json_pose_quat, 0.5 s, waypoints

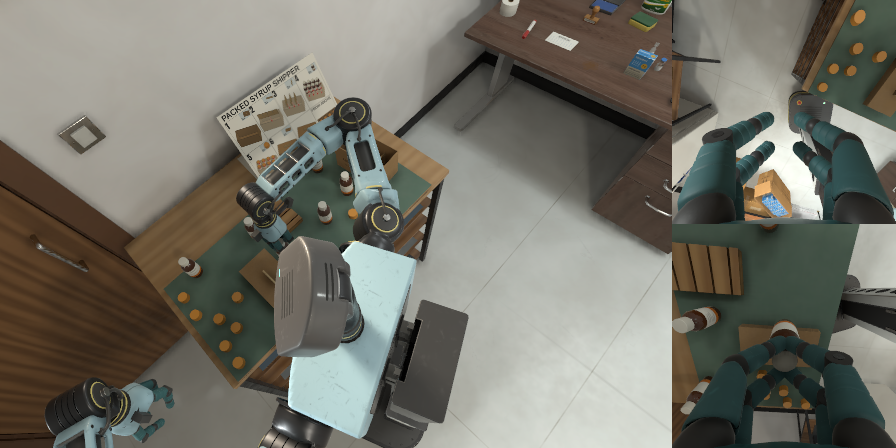R 361 -198 210, 0 1 -100, -95 31 0, 0, tips 19 -4 131, 19 7 131, -19 6 131, -19 -5 131. L 386 275 329, 0 0 -100, 0 -100 0, 20, tips 19 18 131, 19 -18 131, -19 -18 131, -19 18 131. Base. Camera -62 119 1148, 27 -39 -88, -92 -36 -12
{"right": {"position": [0.361, -0.198, 0.210], "rotation": [0.006, -0.586, 0.810, 0.004], "gripper": 0.000, "thumb": [0.019, -0.004, 0.131], "index": [0.019, 0.007, 0.131], "middle": [-0.019, 0.006, 0.131], "ring": [-0.019, -0.005, 0.131]}, "left": {"position": [0.386, 0.275, 0.329], "rotation": [0.001, 1.000, 0.001, -0.001], "gripper": 0.020, "thumb": [0.019, 0.018, 0.131], "index": [0.019, -0.018, 0.131], "middle": [-0.019, -0.018, 0.131], "ring": [-0.019, 0.018, 0.131]}, "base": [0.000, 0.000, 0.000]}

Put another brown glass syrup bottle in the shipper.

{"right": {"position": [0.319, -0.404, 0.245], "rotation": [0.000, -0.586, 0.810, 0.001], "thumb": [0.018, 0.007, 0.126], "index": [0.019, -0.008, 0.123], "middle": [-0.019, -0.011, 0.122], "ring": [-0.019, 0.010, 0.123]}, "left": {"rotation": [0.000, 1.000, 0.001, -0.001], "index": [0.019, -0.019, 0.131], "middle": [-0.019, -0.019, 0.131], "ring": [-0.019, 0.019, 0.131]}}
